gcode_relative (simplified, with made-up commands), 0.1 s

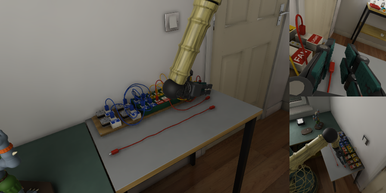R 672 -255 790, 3 -94 -34, -100 -3 -1, 23. Base. Camera 182 390 1174, 76 -46 -46, -56 -82 -11

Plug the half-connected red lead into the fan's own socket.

G91 G1 X1.1 Y0.5 Z-5.8 A-1.7 B0.3 C0.5 S22.6
